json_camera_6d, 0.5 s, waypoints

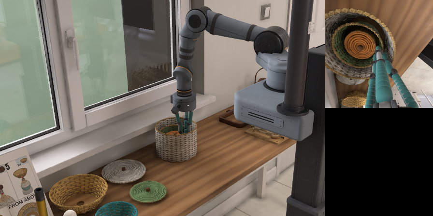R 102 125 1801, 4 92 39, 97 -13 20, 19. Base. Camera 929, -4 -92 -39
{"arm": {"position": [0.102, 0.125, 1.801], "rotation": [-0.231, -0.370, 0.900, 0.972, -0.131, 0.196], "gripper": 0.019}, "base": [0.000, 0.000, 0.000]}

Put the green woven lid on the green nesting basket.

{"arm": {"position": [0.089, 0.075, 1.759], "rotation": [-0.232, -0.395, 0.889, 0.973, -0.109, 0.206], "gripper": 0.032}, "base": [0.000, 0.000, 0.000]}
